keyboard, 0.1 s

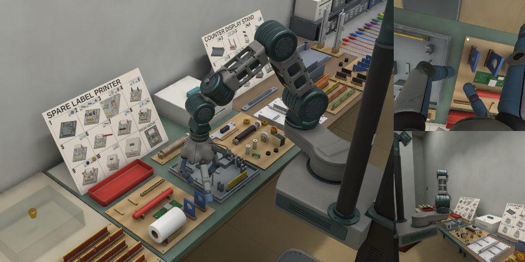R 20 1036 1213, 0 100 0, -96 0 -26, 29, tips 0 -24 157, 124 0 138, 0 24 157, -124 0 138. Base. Camera 1130, 1 58 82, 100 -2 0

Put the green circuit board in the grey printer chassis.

> a23 f4 s12 q8
